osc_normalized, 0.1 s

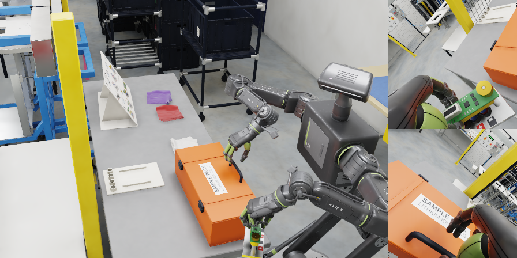R 400 -67 200, 11 1 -99, 99 10 11, 37, tips 16 21 124, 23 73 126, 6 73 125, -10 40 66, -22 39 59. L 470 339 260, 0 0 -100, -91 40 0, 26, tips 16 -29 124, 24 -70 126, 7 -69 125, -10 -43 56, -22 -42 51. Base. Camera 922 1227 1257, -21 -81 -55, -97 23 3

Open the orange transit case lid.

[0.002, 0.005, -0.014, 0.000, 0.000, 0.000, 0.21, 0.000, 0.000, 0.000, 0.000, 0.000, 0.000, 0.000, 0.000, 0.000, 0.000, 0.000, 0.000, 0.000, 0.000, 0.000, 0.000, 0.000, 0.000, 0.000, 0.000, 0.000, 0.77, 0.000, 0.000, 0.000, 0.000, 0.000, 0.000, 0.000, 0.000, 0.000, 0.000, 0.000, 0.000, 0.000, 0.000, 0.000, 0.000, 0.000, 0.000]
